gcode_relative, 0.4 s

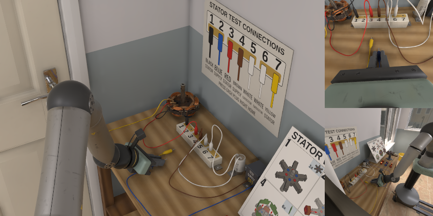R 489 -452 835, 11 -81 -57, -99 -14 0, 10. Camera -467 28 1859, 71 -37 -60, -47 -88 -2

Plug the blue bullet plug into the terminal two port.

G91 G1 X0.1 Y0.3 Z19.5 A-0.4 B1.4 C0.5 S0.0
